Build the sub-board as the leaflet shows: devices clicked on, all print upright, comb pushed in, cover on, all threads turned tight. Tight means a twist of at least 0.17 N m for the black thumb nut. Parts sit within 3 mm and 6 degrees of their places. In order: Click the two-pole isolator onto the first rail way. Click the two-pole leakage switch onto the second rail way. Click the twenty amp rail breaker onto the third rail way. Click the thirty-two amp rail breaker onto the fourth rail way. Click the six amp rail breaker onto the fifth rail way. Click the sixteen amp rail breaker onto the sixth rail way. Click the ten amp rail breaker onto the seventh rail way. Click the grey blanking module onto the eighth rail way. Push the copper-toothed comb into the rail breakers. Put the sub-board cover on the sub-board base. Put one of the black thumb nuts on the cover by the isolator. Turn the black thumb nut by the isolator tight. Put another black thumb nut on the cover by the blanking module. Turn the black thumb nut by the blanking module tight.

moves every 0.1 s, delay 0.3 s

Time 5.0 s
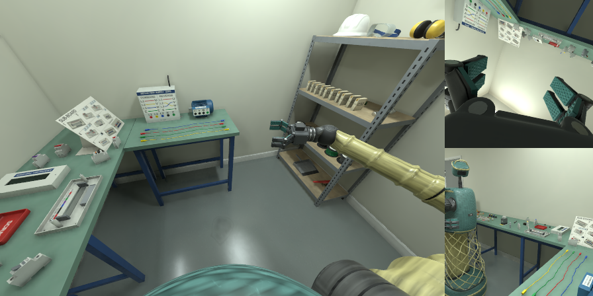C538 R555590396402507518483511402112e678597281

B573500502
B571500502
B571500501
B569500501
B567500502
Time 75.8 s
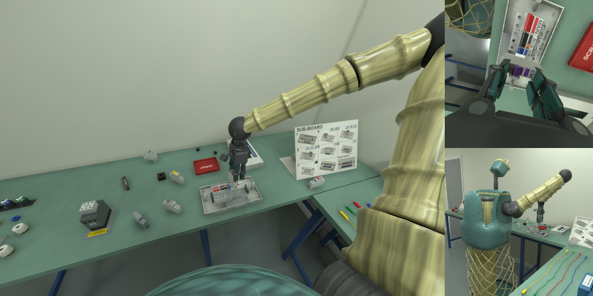C538 R515626368500600500471500596043e612502340

R498532499e485510517
R498533499e487514518
R499531500e487513516
R500526500e489511514
R500522499e491509512
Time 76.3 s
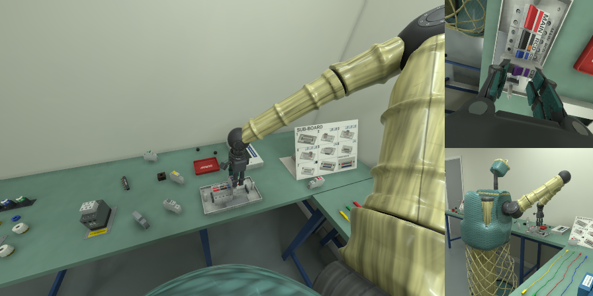C538 R515639368500600502471498596043e606504345

R500517499e492508509
R500517501e491506508
R500500500500500500500
hold
hold
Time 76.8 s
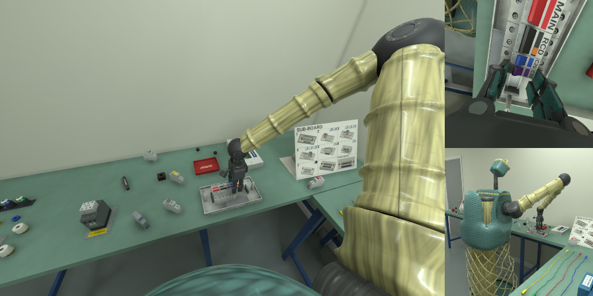C537 R515649368500600501471499596044e601509352

hold
hold
R499499500
R499497500
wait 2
R499497500500500500516
hold
R500499500
hold
R500496500
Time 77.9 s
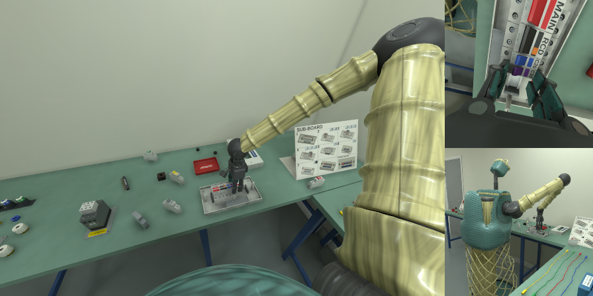C538 R515649368500600501471499596048e601509351

R499488500
R498474500
R497458500501499500500e516485480
R487454505505496502508e510483480
R470461513510492504500e492481489
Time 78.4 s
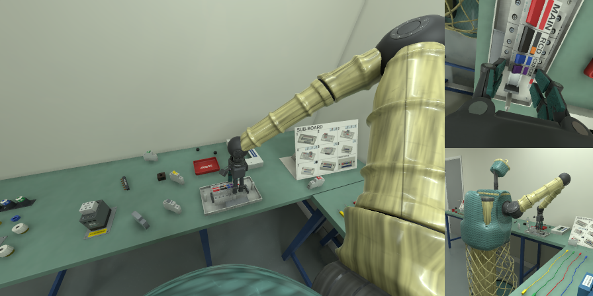C538 R515646368500600501471499596060e602508350

R455473520514489505500e473481499
R445485525517487505500e460484507
R443492526517486505500e454488511
R443495525516486505500e454492513
R443495525514485504500e455497514
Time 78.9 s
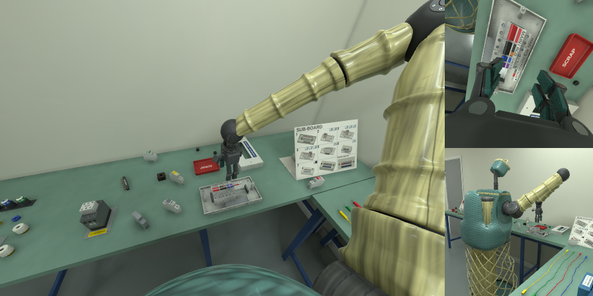C538 R503626373494599514462484591068e601498343

R443497525512485503500e456501514
R442497526510486502500e457504514
R442498525508486501500e457507514
R443499525507486500500e456509513
R443500525507486499500e455510512
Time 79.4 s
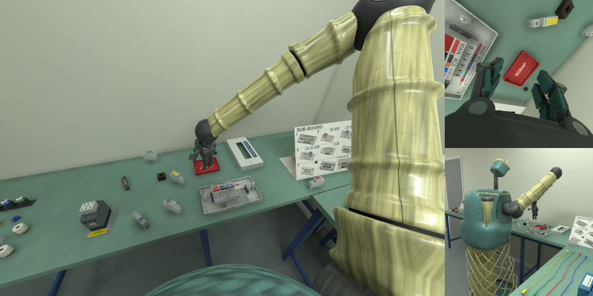C538 R472623386480591536442459570068e576494350

R443501525506486497500e453512511
R443501524505487495500e452515511
R444502525505488494500e452518510
R445503524504488492500e451521510
R448504523504488490500e452524509
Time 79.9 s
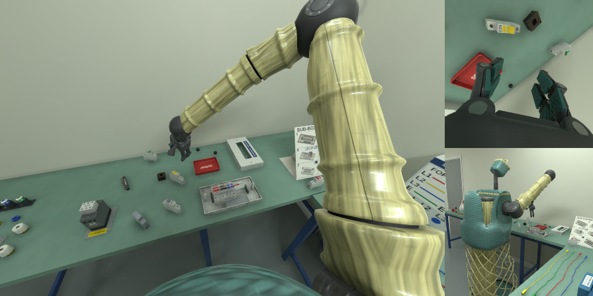C538 R441622400472587541425454547068e551499356

R450504521504489490500
R454505519503491489500
R458505518503492488500
R461506518503493487500e452527498
R463505517503493486500e451529496
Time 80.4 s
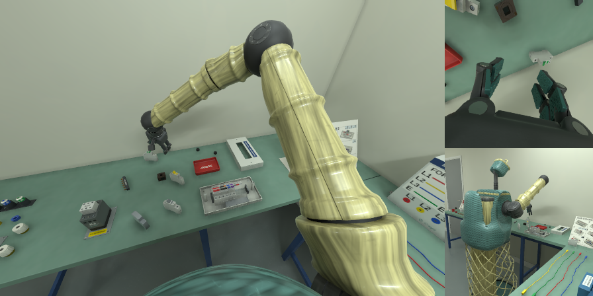C538 R412623412477588541410465526068e525511361

R465507517503494486500e452531493
R467510517503494487500e451535492
R474516516503495489500
R482522517502497492500
R491523515501498496500
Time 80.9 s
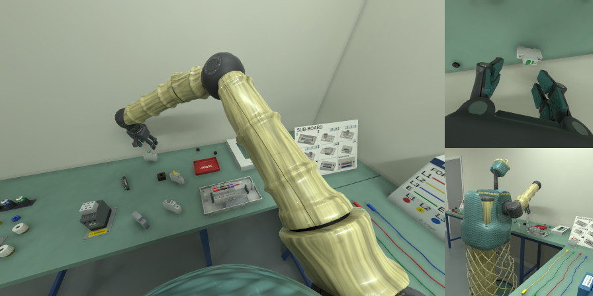C538 R390626421494590543402488513068e498526359

R497519512501499498500
R501511507
R500505502
hold
hold
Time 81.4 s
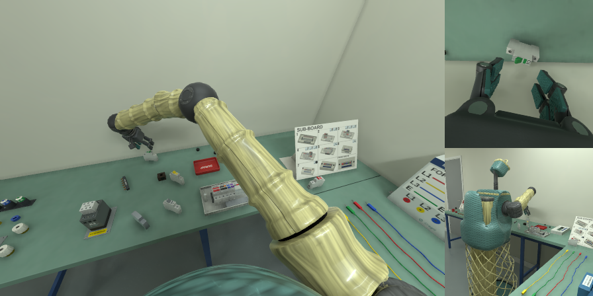C538 R382636429504589545400501507068e483542357

hold
hold
hold
R502500500
hold
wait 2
